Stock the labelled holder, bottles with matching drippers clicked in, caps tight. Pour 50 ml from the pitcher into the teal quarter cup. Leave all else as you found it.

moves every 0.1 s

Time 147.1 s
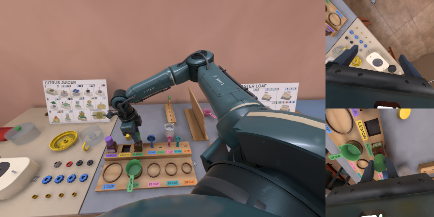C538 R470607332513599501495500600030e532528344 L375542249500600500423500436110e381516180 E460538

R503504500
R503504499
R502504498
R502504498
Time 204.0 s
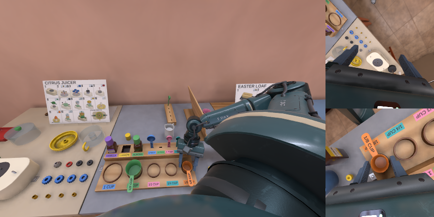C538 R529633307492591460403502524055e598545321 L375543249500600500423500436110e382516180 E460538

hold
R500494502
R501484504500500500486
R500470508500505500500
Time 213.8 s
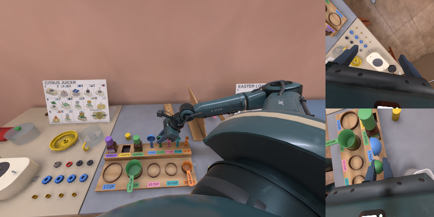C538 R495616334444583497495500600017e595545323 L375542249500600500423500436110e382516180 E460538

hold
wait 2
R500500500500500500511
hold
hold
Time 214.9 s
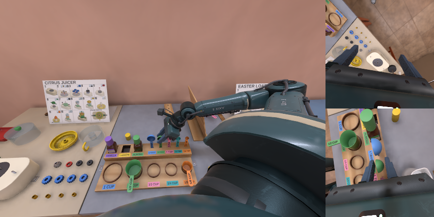C538 R496613334444583497495500600028e597544322 L375542249500600500423500436110e382516180 E460538

R513463504500501500540
R521454511500504498540
R529450520500508497540
R536454530500512497540
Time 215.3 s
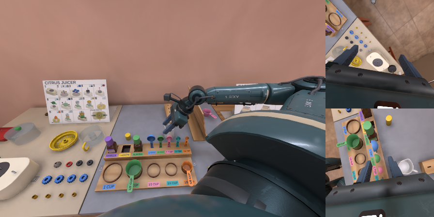C538 R504595338445584501501499600048e605538313 L375542249500600500423500436110e382516180 E460538

R541461538500514496532
R545468542499516495500e513498480
R548473545499518495500
R550478547499520494500
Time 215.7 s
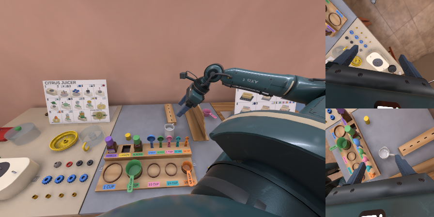C538 R523580355452587512524500597080e610536304 L375543249500600500423500436110e382516180 E460538

R551483548498522494500
R552487548497523494500
R553490548497524494500
R553495549497524494500
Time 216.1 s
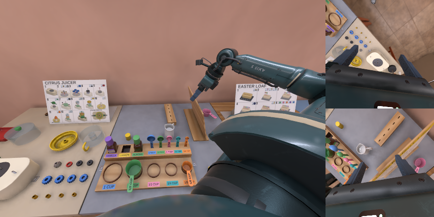C538 R545573375465591522554501584080e610535304 L375543249500600500423500436110e382516180 E460538

R553500549496524494500
R553506548496524494500
R553513546496523494500
R550523544496522495500
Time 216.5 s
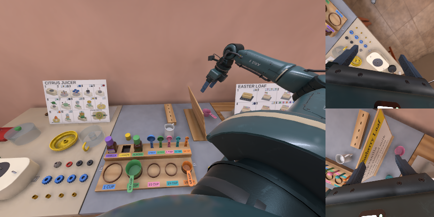C538 R568575395480595525579501561080e605536312 L375543249500600500423500436110e382516180 E460538

R545535540496521496500
R536550531496520496500
R527559522496518497500
R517563513497516497500
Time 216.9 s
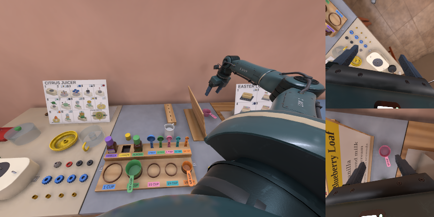C538 R583594408490597522593501536080e598541321 L375543249500600500423500436110e382516180 E460538

R510562507497513498500
R504555503498510498500
R502543501499506499500
R501529499499504499500
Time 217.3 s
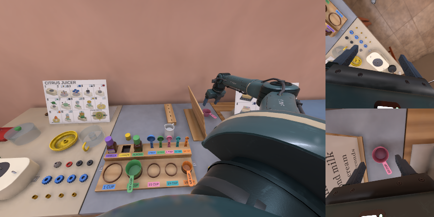C538 R586616410495598520598500522080e593547325 L375543249500600500423500436110e382516180 E460538

R501518499
R500509500
hold
hold
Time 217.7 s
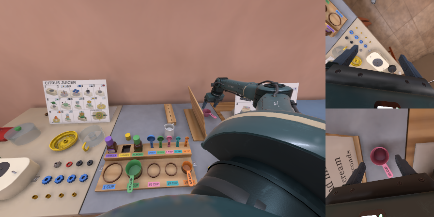C538 R586621410496598519598500520080e592548326 L375543249500600500423500436110e382516180 E460538

R499507501
R499516502500501500500
R498525503500502500500
R499527503e489510506
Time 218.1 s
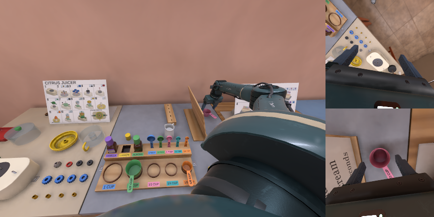C538 R585627410496598519598500519080e589551328 L375543249500600500423500436110e382516180 E460538

R500523502e490508505
R500515502e492505504
R500508501e495502502
R500502500e499501501
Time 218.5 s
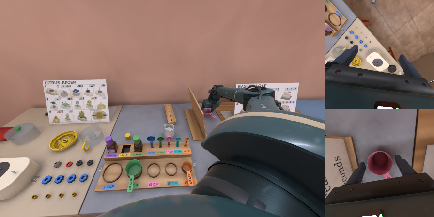C538 R585634411497598520598500519080e586554330 L375542249500600500423500436110e382516180 E460538

hold
hold
R500500500500500500460
R500500500500500500460
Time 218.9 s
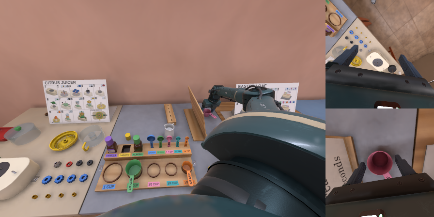C538 R585634411497598520598500519075e586554330 L375542249500600500423500436110e382516180 E460538

R500500500500500500460
R500500500500500500460
R500500500500500500490
R500500500500500500490
R500499500500500500490
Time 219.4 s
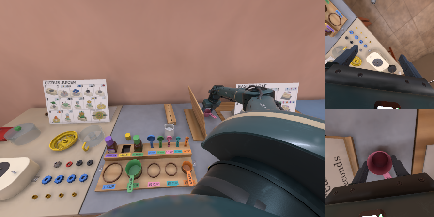C538 R585634411497598520598500519060e586554330 L375542249500600500423500436110e382516180 E460538

R500491500
R500480501
R500465501500501500500
R499453500
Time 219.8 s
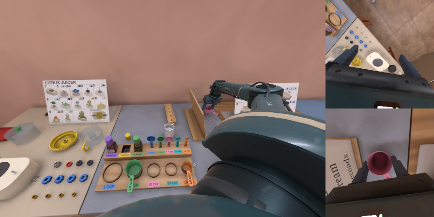C538 R585623411497598520598500518060e589550328 L375542249500600500423500436110e382516180 E460538

R498441500500502501500
R496434500500503501500
R494431500500503500500
R491432499500503499500
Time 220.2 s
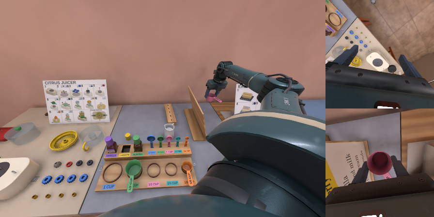C538 R583595411497598520599500514060e594543325 L375542249500600500423500436110e382516180 E460538

R486434495500503500500
R480436491500504500500
R472441484499504500500
R464447478499504500500
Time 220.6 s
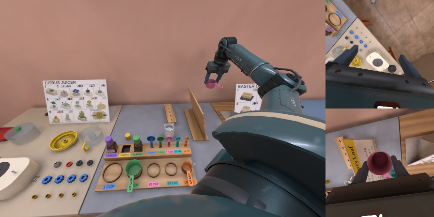C538 R574569406498598520600500508060e593540326 L375542249500600500423500436110e382516180 E460538

R457458469500504500500
R452469462500504500500
R450481457499504500500
R448490454499504501500
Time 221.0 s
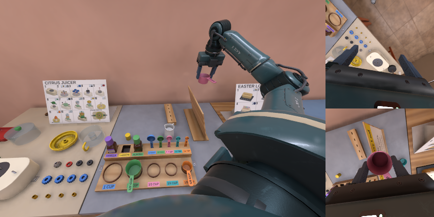C538 R554557389500598521600499502060e594539325 L375542249500600500423500436110e382516180 E460538

R449499451499505501500
R451505449498505501500
R452511448498504501500
R453515448498504501500
